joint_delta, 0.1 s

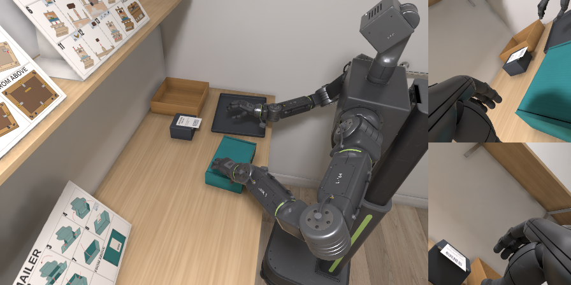R joints 15 37 -47 107 -53 -37 90, 560 -124 942, 78 15 -61, 60 11 79, 36, tips 12 15 105, 18 64 105, 3 64 105, -10 64 102, -23 66 92. L joints 32 85 -60 128 33 -20 42, 439 255 964, 26 -16 -95, -82 49 -31, 68, tips 12 1 105, 18 -79 105, 3 -79 105, -11 -80 102, -23 -81 89. Torso joints 784. Base. Camera 212 898 1763, 28 -67 -69, -92 -40 1

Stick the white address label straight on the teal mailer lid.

R587423481351511582504501t500500500i500500500m500500500r500500500l500500500 L500500500500501501500499t500500500i500500500m500500500r500501500l500501501 B500500500
